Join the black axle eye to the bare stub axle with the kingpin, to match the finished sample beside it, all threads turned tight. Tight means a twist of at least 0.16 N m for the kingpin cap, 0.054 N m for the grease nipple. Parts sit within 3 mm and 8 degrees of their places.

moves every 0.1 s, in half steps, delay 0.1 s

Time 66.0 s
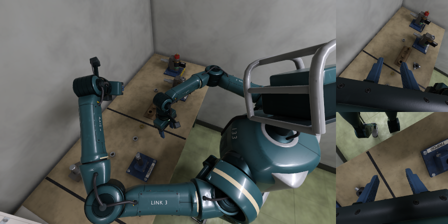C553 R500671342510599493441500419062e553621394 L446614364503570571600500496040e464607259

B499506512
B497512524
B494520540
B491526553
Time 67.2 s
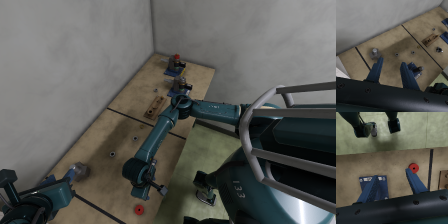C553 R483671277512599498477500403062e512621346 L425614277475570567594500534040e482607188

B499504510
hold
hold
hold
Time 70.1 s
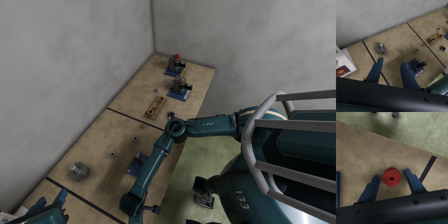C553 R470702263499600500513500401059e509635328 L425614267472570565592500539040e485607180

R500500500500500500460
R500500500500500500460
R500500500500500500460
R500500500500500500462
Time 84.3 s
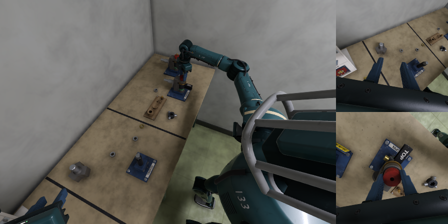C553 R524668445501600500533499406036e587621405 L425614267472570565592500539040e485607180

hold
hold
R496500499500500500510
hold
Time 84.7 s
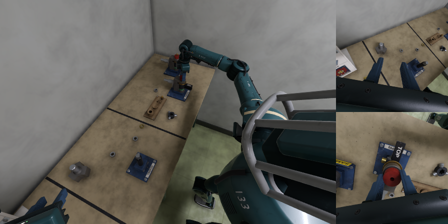C553 R524668445501600500513499401037e587621405 L425614267472570565592500539040e485607180

hold
hold
R502500501499490502500
R500500500500452500500
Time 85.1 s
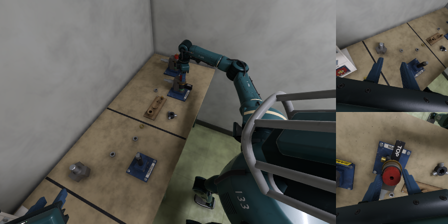C553 R523668445501600500513499401046e587621405 L425614267472570565592500539040e485607180

R500500500500412500500
R500500500500390500500e502494501 Le500502500
R500500500500384500500
R498500499500384500500
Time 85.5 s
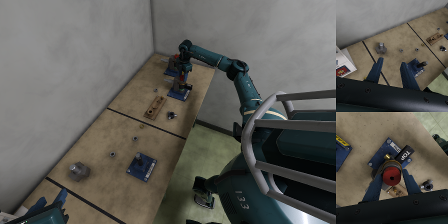C553 R523668445501600500561499421046e587620405 L425614267472570565592500539040e485607180

R498502499500384500500
R500500500500386500500
R500500500500384500500
R500500500500384500500
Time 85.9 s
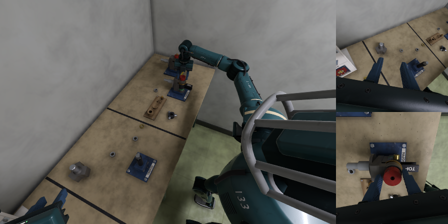C553 R523668445501600500600499493046e587620405 L425614267472570565592500539040e485607180

R500500500500384500500
R500500500500386500500
R502500501500386500500
R502500501500386500500e501494498
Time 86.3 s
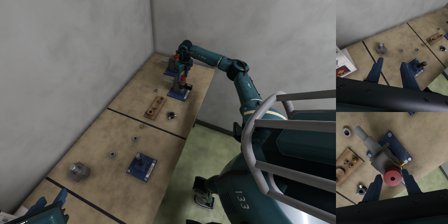C553 R523668445501600500565500576046e587621405 L425614267472570565592500539040e485607180

R500500500500384500500
R500500500500384500500
R501500498500384500500
R500500500500386500500
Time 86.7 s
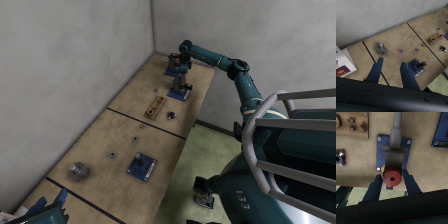C553 R523668445501600500497500600046e588620405 L425614267472570565592500539040e485607180

R500500500500384500500
R500500500501384498500
R500500500501392498500
R500500500498432499500
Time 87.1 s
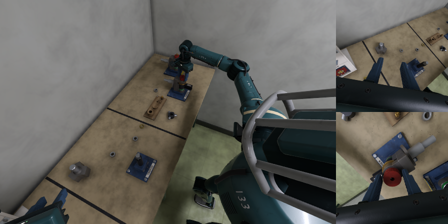C553 R523668445501600500424500564046e588621405 L425614267472570565592500539040e485607180

R500500500498474499500
R500500500500496500500
R500500500500500500460
R500500500500500500460
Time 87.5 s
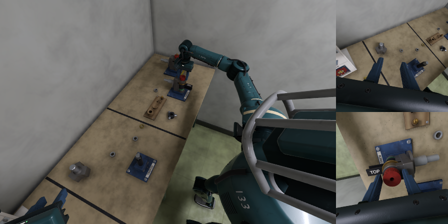C553 R523668445501600500408501538046e587621405 L425614267472570565592500539040e485607180

R500500500500500500460
R500500500500500500462
R500500500500508500500
R500500500500548500500
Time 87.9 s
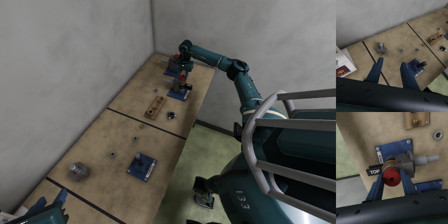C553 R523668445501600500408501538036e587621405 L425614267472570565592500539040e485607180

R500500500500590500500
R500500500500610500500e502494501 Le502500501
R500500500500614500500
R501500498500616500500
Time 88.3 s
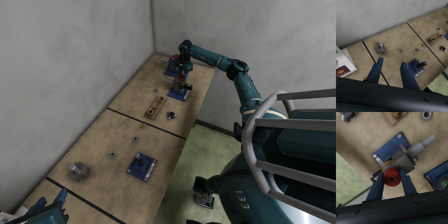C553 R523668445501600500448501585036e587620405 L425614267472570565592500539040e486607180

R501500498502616501500
R501500498500616500500
R501500498500616500500
R501500498500616500500
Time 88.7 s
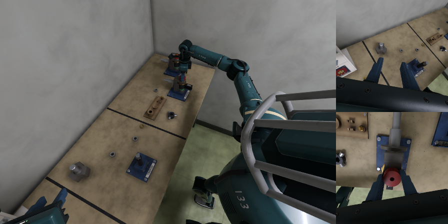C553 R523668445501600499519500598036e587620405 L425614267472570565592500539040e485607180

R501500498500616500500
R501500498500614500500
R499500497501616498500e498496499
R499500497501616498500
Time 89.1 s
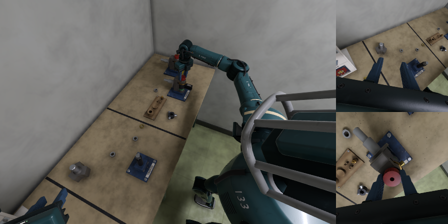C553 R523668445500600499586500552036e587621405 L425614267472570565592500539040e486607180

R499500497500614500500
R499500497500614500500
R499500497500616500500
R499500497500616500500
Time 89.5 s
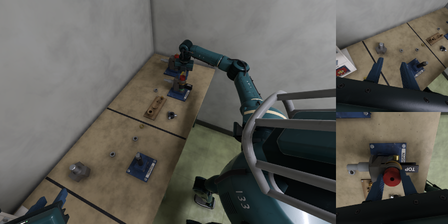C553 R524668445500600500596499471036e588621405 L425614267472570565592500539040e486606180

R499500497500616500500
R499500497500614500500
R498500499500608500500e498494499 Le499500502
R498500499500570500500
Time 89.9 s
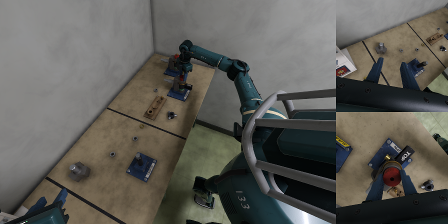C553 R524668445501600500534500406036e588621405 L425614267472570565592500539040e486606180

hold
R498500499500504500500
hold
hold
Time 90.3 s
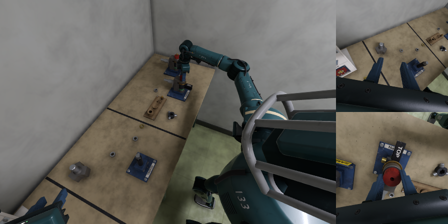C553 R524668445501600500513500401036e588620405 L425614267472570565592500539040e486607180

R498500499500500500510
R498500499500500500509
hold
hold
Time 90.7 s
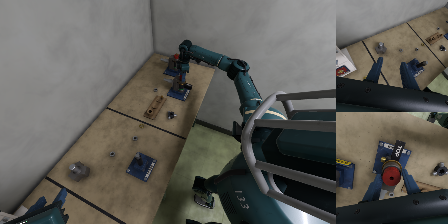C553 R523668445501600500513500401045e588620405 L425614267472570565592500539040e486607180

R500500500500492500500
R500500500500454500500
R500500500500414500500
R500500500500394500500
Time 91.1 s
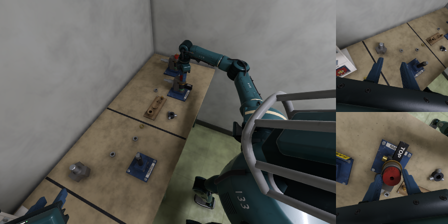C553 R523668445500600500543500410045e588620405 L425614267472570565592500539040e486607180

R500500500500390500500
R500500500501390498500
R500500500501388498500
R500500500500390500500
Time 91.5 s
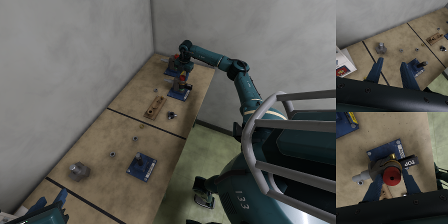C553 R523668445501600500595499468045e587621405 L425614267472570565592500539040e486607180

R500500500500388500500
R500500500500388500500
R500500500500390500500e500494500
R500500500500390500500 Le497504503
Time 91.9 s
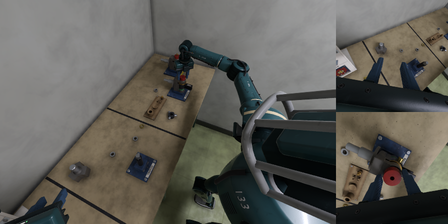C553 R523668445501600500593499537045e587621405 L425614267472570565592500539040e486607180

R500502500500388500500
R500502500500388500500e500498500
R500498500500390500500
R501500498500390500500
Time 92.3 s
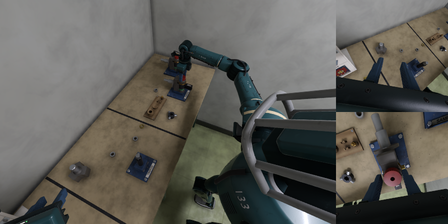C553 R523668445500600500528500596045e588620405 L425614267472570565592500539040e485607180

R500500500500390500500
R500500500500390500500
R500500500500390500500
R502500501501388498500
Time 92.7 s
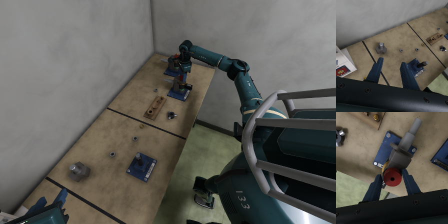C553 R523668444500600500460500592045e588620405 L425614267472570565592500539040e485607180

R502500501501388498500
R500500500500390500500
R500500500498390499500
R500500500498388499500
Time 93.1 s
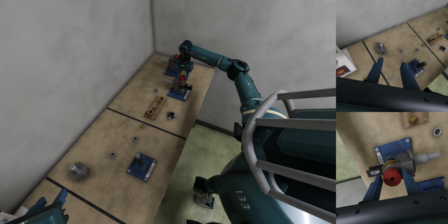C553 R524668445501600500406501534045e588621405 L425614267472570565592500539040e485607180

R498500499500388500500e500494500 Le502500501
R500500500500390500500
R499498502500398500500
R500500500500434500500
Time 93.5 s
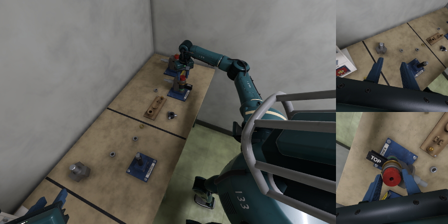C553 R524668445501600500410501456045e588620405 L425614267472570565592500539040e486607180

R500502500500474500500
hold
R500500500500500500460
R500500500500500500460
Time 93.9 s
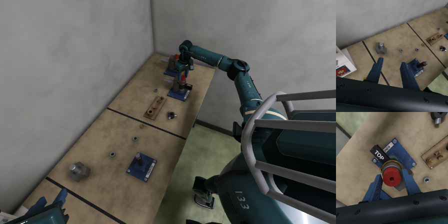C553 R524668445501600500421501439043e588620405 L425614267472570565592500539040e486607180

R500500500500500500460
R500500500500500500490
R500500500500500500490
R500500500500500500490
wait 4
R500500500500546500500
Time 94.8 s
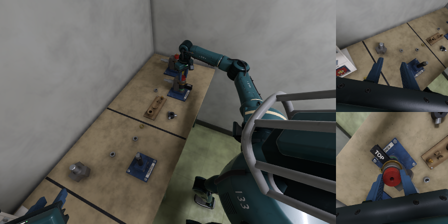C553 R524668445501600500421501439036e588620405 L425614267472570565592500539040e486607180

R500500500500590500500
R500500500500608500500
R500500500500610500500
R500500500500612500500
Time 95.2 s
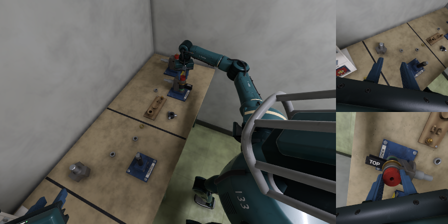C553 R524668445501600500400501505036e587621405 L425614267472570565592500539040e486607180

R500500500500612500500
R501500498500610500500e500496500
R501500498500610500500 Le497506501
R501500498500610500500
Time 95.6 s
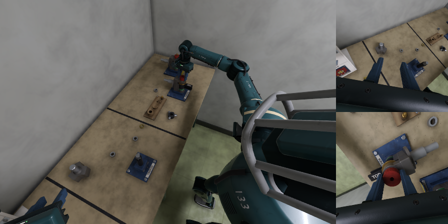C553 R523668445501600500434501575036e587620405 L425614267472570565592500539040e485607180

R501500498500612500500
R501500498502612501500
R501500498500610500500e502494501 Le500502500
R499500497500610500500
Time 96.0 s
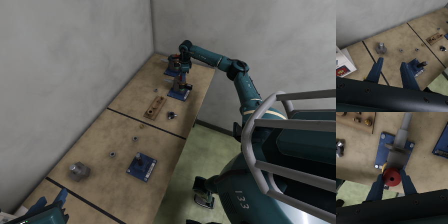C553 R523668445501600499509501600036e587620405 L425614267472570565592500539040e485607180

R499500497502610501500
R499500497500610500500
R501500498500610500500
R499500497501612498500
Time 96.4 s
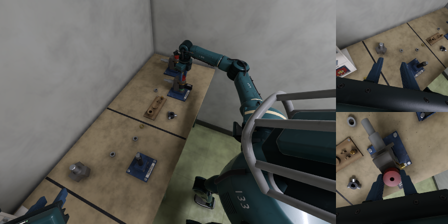C553 R523668445500600500571500571036e588620405 L425614267472570565592500539040e485608180

R499500497500612500500
R499500497500610500500
R499500497500610500500
R499500497500610500500
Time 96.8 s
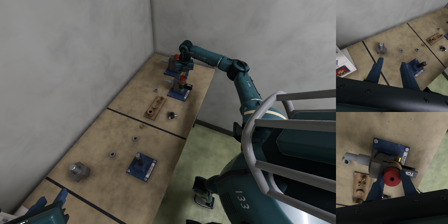C553 R524669445500600500599500488036e588621405 L425614267472570565592500539040e485608180

R499500497500610500500e498494499 Le500502500
R499500497500612500500
R498500499500608500500
R498500499500592500500
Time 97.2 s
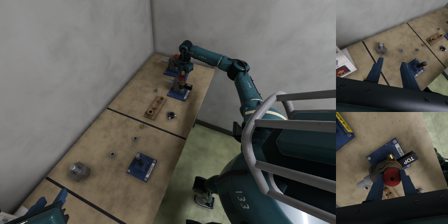C553 R524669445501600500568500426036e588620405 L425614267472570565592500539040e485608180

R498500499500572500500
R498500499500556500500
R498498499500548500500
R498500499500540500500
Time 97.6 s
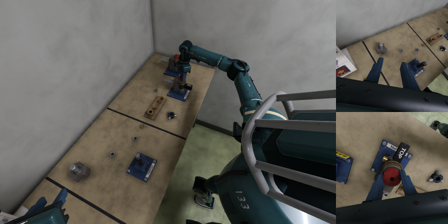C553 R524669445501600500521500402036e588621405 L425614267472570565592500539040e485608180

R498500499500532500500
R498500499500518500500
R500500500500510500500
hold
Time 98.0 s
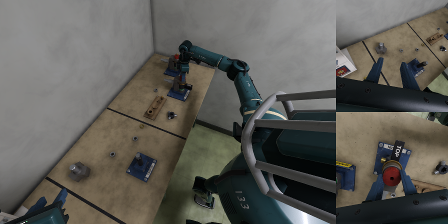C553 R523669445501600500508500400037e587621405 L425614267472570565592500539040e485608180

hold
R500500500500504500513
hold
hold
hold
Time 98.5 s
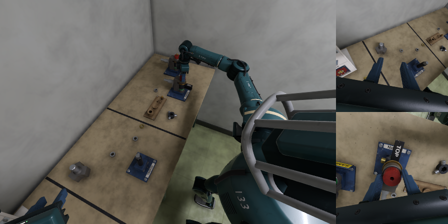C553 R523669445501600500507500400050e587621405 L425614267472570565592500539040e485608180

R500496500
R500478500500496500500
R498458499500486500497
R489454494500458500500
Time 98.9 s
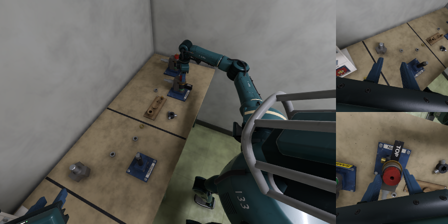C553 R523666445501600500509500400050e587620405 L425614267472570565592500539040e485608180

R478462490500430500500
R467482487500414500497
R458500482500410500494e471492499
R452510480500408500500e472492497
